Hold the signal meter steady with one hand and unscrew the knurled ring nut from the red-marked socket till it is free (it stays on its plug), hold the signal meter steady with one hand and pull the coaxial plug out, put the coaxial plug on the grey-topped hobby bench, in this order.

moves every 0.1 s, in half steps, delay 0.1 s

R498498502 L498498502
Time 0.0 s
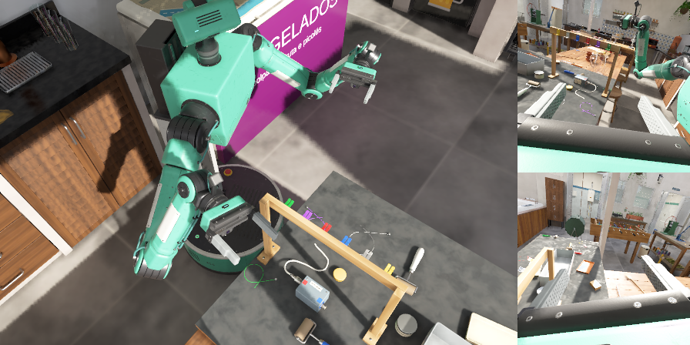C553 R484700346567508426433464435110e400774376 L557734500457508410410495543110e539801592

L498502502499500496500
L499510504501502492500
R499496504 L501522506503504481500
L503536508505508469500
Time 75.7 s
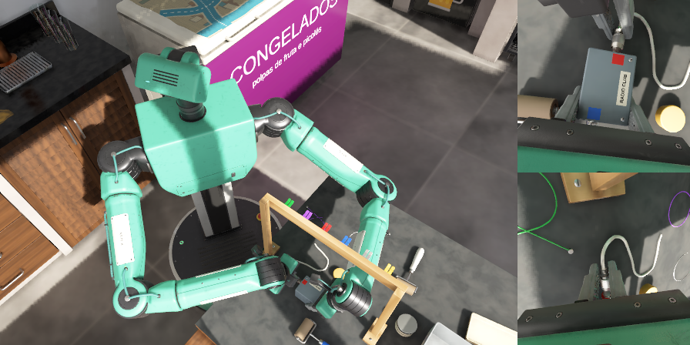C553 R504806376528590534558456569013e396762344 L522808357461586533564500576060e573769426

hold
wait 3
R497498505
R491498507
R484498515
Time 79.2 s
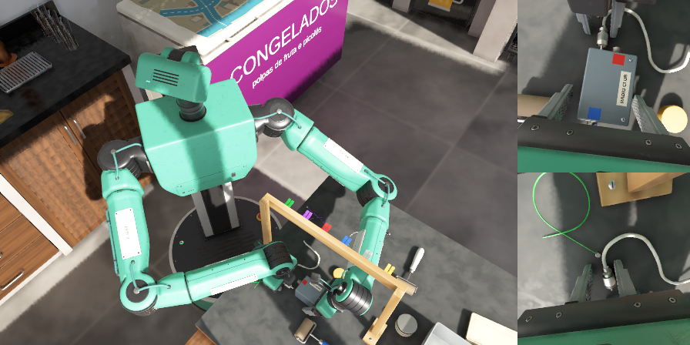C553 R496810371505600507564491576037e403751342 L522807357459587529564504577099e574769429

R485444492509500491514 L501472504471500525503
R476430485518500483500 L503470508470500527500
R468424478523500480514 L509468517471500525503
R466422475527500478500 L521464529473500522500
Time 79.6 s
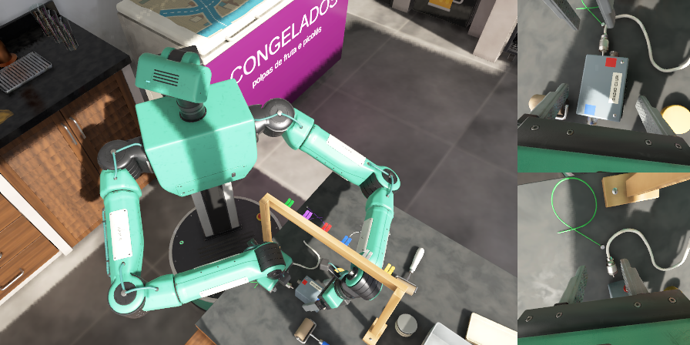C553 R493798368514598517563478575061e391750340 L522802358445582511561531573106e580771441

R471430480525498480505 L535464543479500519500
R478450487518498485500 L545464556486500514500
R487470494511500490500 L550468563489500510504
R494488499 L548474564493500507500
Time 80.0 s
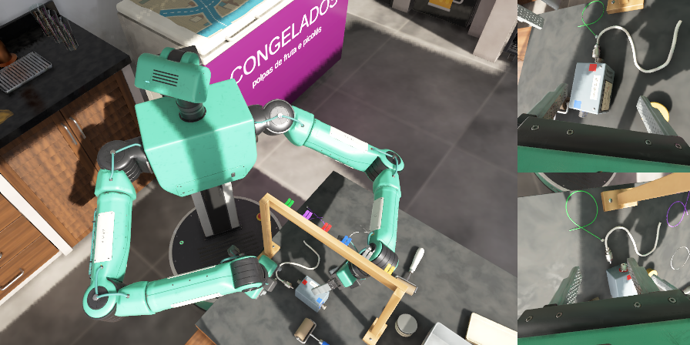C553 R488786364525592531558460571070e382751339 L529795366435576500556548567106e585769455

L540480553495500505500
L528486536
L515492522
L505496509
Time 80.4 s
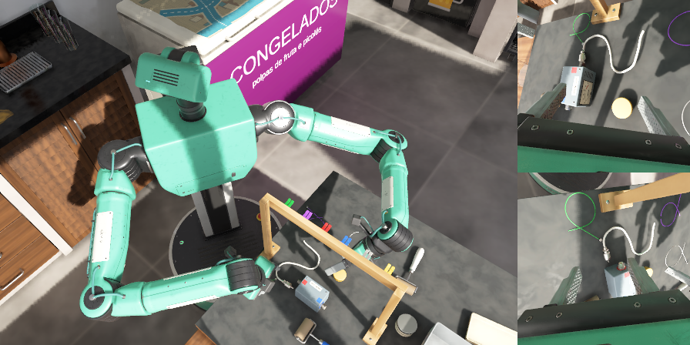C553 R487784364527591533558458570070e380751339 L539791378433574497554553565110e590763471

hold
hold
hold
hold
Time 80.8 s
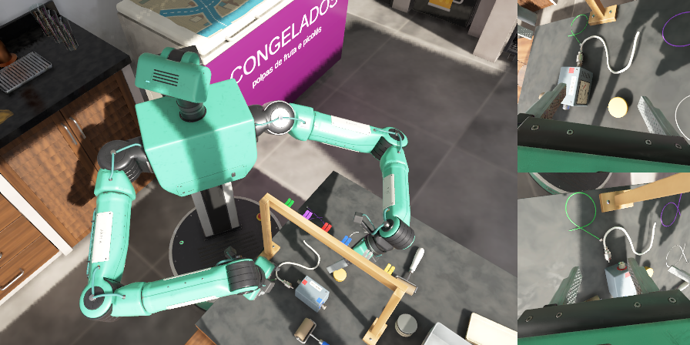C553 R487784363527591533558458570070e381751339 L539791378433574497555553565110e590763471

hold
hold
L498498502
hold
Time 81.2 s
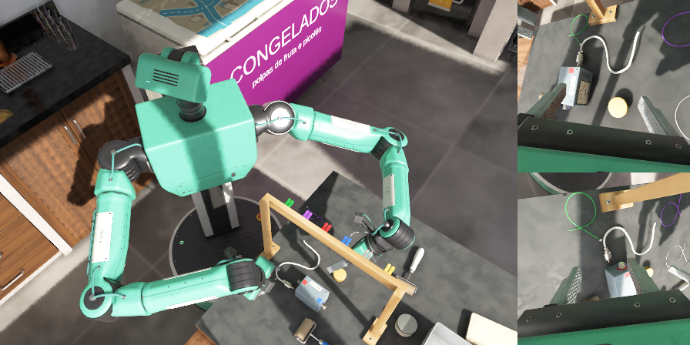C553 R487784364527591533558458570070e381751339 L539791378433574497555553565110e590763471

hold
hold
hold
hold
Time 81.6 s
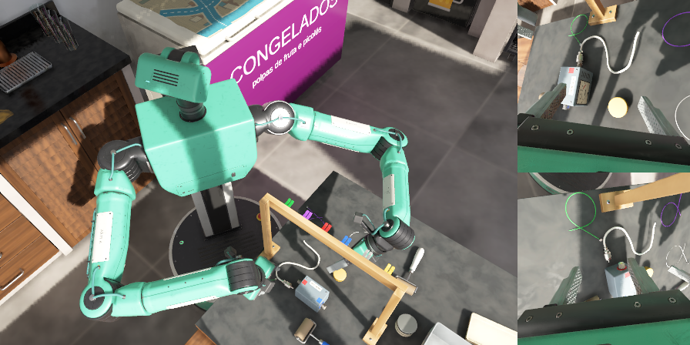C553 R487784364527591533558458570070e381751339 L540791378433574497555553565110e590763471

done
